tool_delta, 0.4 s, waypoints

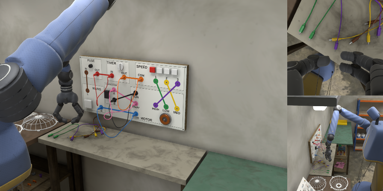R -403 596 1446, 0 100 0, 100 0 6, 21, tips 0 -23 159, 15 21 160, -15 21 160. Base. Camera 1526, 0 29 96, 100 1 0

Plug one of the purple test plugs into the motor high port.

R507503567499514498500t500500500i500501500m500500500 B500500500
